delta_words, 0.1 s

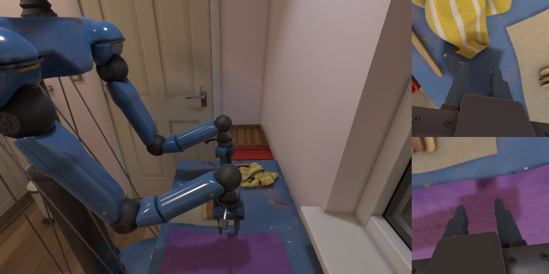R 46 620 478, 0 100 0, 100 0 -7, 40. L 69 616 817, 6 100 -1, -58 3 -82, 30. Base. Camera 1504, -2 48 87, 100 5 0

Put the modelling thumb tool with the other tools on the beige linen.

R right 0 L right 15 up 1 away 24 ccw 8 open 2 B500500500
